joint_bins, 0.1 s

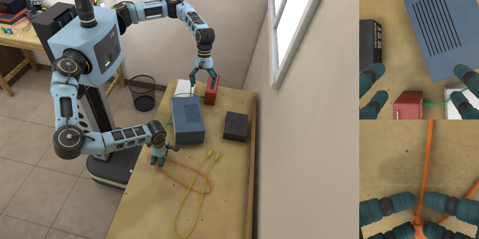R joints 59 62 -82 106 -108 71 -49, 439 -265 10, 4 7 -100, 6 -100 -6, 7, tips 19 -11 109, 19 12 109, -19 12 110, -19 -12 109. L joints 97 35 -96 89 102 -69 52, 544 71 208, 12 -33 -94, -99 -3 -12, 77, tips 18 47 131, 19 -46 132, -19 -46 132, -19 47 131. Torso joints 706. Base. Camera 654 -775 946, -16 62 -77, 96 28 2

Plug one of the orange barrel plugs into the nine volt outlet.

131 130 124 126 132 123 103 15 128 128 128 128 128 128 128 128 128 128 128 128 128 128 128 128 128 128 128 175 128 128 128 128 128 128 128 128 128 128 128 128 128 128 128 128
